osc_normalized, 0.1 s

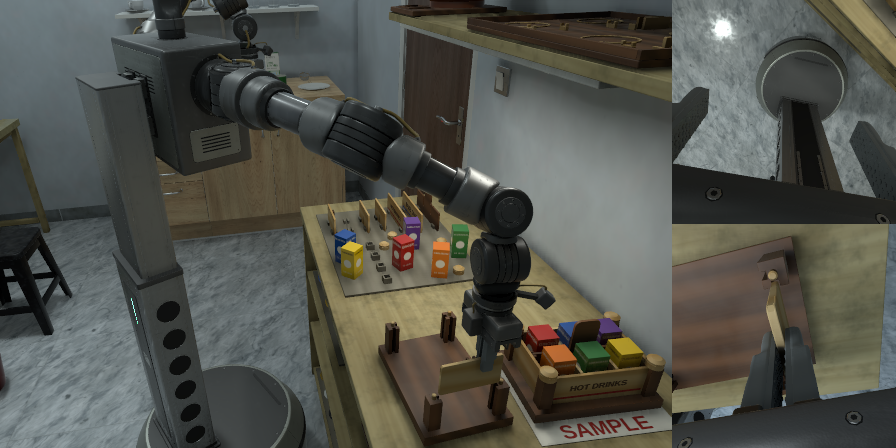R 205 -826 155, 0 0 -100, -39 -92 0, 5. L 338 189 421, 0 0 -100, 0 -100 0, 110. Base. Camera -393 -1201 770, 53 71 -46, 79 -61 -2

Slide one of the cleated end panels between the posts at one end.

[0.000, 0.001, -0.023, 0.000, 0.000, 0.000, 0.99, 0.000, 0.000, 0.000, 0.000, 0.000, 0.000, -1.00, 0.000, 0.000, 0.000]
